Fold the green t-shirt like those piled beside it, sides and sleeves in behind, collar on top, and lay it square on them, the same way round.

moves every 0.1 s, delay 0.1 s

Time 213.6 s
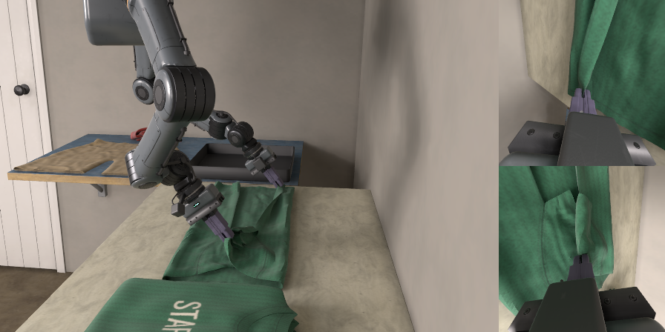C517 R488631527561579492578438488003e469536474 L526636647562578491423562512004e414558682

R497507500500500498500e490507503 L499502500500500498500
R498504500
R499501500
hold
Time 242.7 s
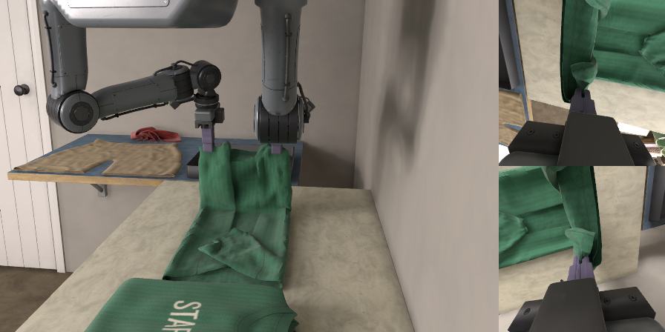C517 R519592590502599517515483597004e514550491 L471592596502599517485517403004e399552533

R501500516 L501500516 B486494500
R502500515 L501500515 B486494500
R501499516 L501499515 B486494501
R501499514 L501499514 B487494501
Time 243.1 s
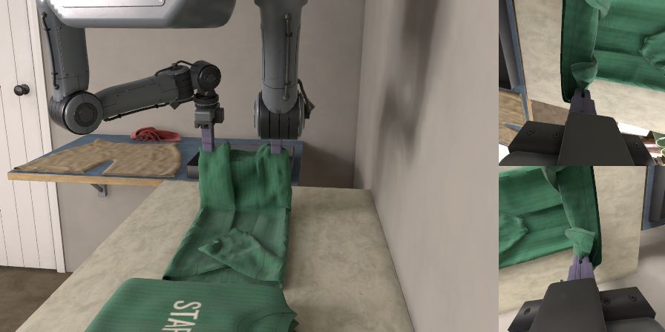C517 R519592590502599517515483597004e515548491 L471592596502598517485517403004e402552529

R501500513 L501500515 B487494500
R501500514 L501500514 B487494500
R501500513 L501500513 B488494500
R501499513 L500500513 B488495500
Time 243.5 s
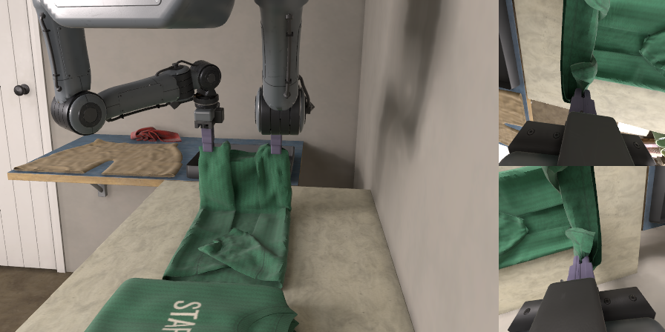C517 R519592590502599517515483597004e515545491 L471592596502598517485517403004e405552525

R501499513 L501499513 B489495500
R500500512 L501500511 B489495500
R501500511 L501500511 B490495500
R501499510 L500500510 B490496500
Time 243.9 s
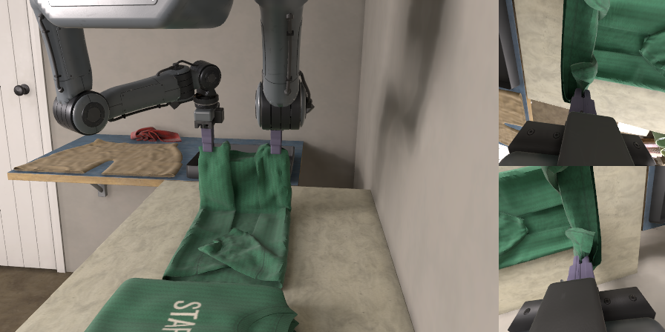C517 R519592590502599517515483597004e515542491 L471592595502599517485517403004e407551523

R500500510 L500499511 B491496500
R500500510 L500500510 B491496500
R501500509 L501500509 B492496500
R501499508 L501500508 B492497500
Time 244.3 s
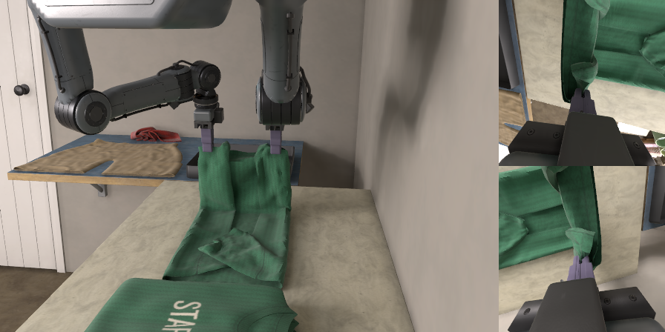C517 R519592590502599517515483597004e515539490 L471592595502598517485517403004e409551521

R501500508 L501500508 B493497500
R500500507 L500500507 B493497500
R501499506 L501500506 B494497500
R500500505 L500500505 B495498500
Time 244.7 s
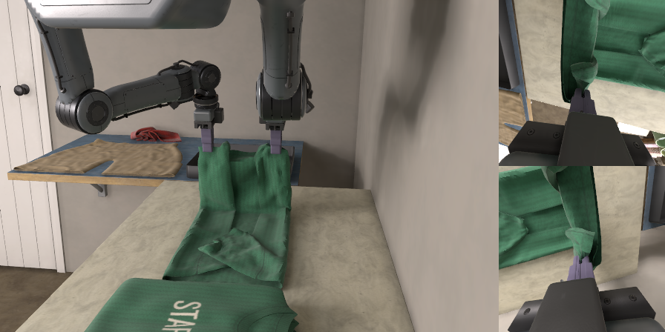C517 R519592590502599517515483597004e515538490 L471592595502598517485517403004e410550520

R500500506 L500499505 B496498500
R500499505 L500499505 B496498500
R501500503 L501500504 B497498500
R500501502 L500501502 B497499500
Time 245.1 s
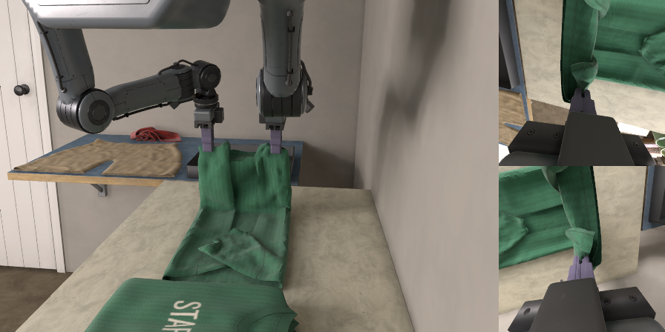C517 R519592590502599517515483597004e515536490 L471592595502598517485517403004e410550519

R500500503 L500500503
B499499500
hold
hold
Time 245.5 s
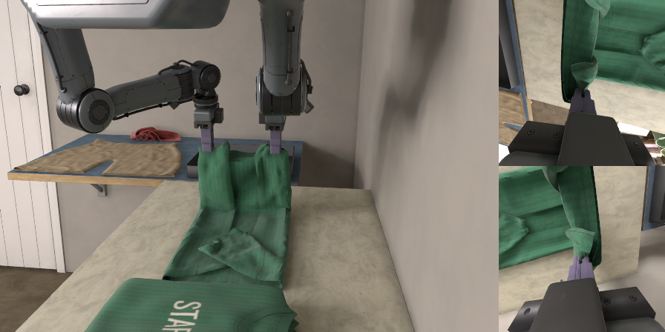C517 R519592590502599517515483597004e515535490 L471592595502598517485517403004e411549518

hold
hold
hold
hold
hold
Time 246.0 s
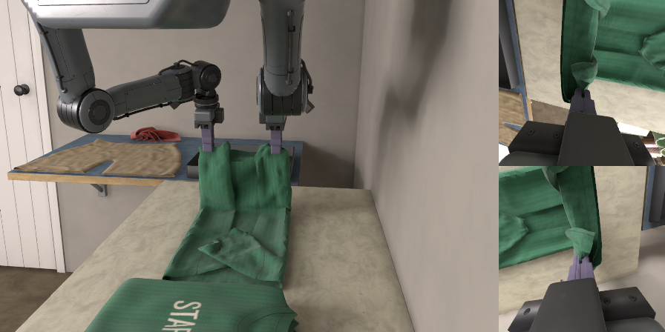C517 R519592590502599517515483597004e515535490 L471592595502598517485517403004e411549518

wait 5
R500498498 L500498499
R500495496501500500500 L500495497501500500500
R500493494 L500493494
R499492493501500500500 L499492492501500500500
R499490492 L499491491
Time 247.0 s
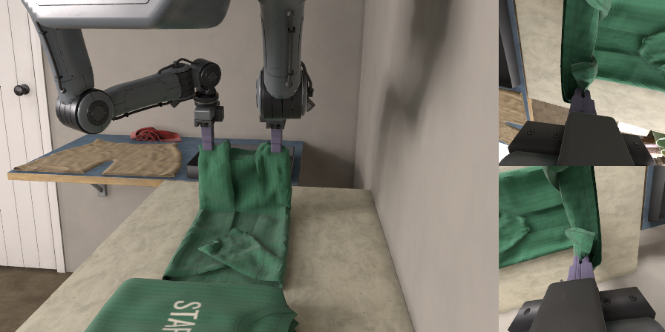C517 R519590588502598518515482597003e515538487 L471590594502598518485518403004e410550517

R499489490502500500500 L499489490502500500500
R499488488 L499487487
R499488484502500499500 L499487485502500500500
R500487482503500499500 L499487482503500499500
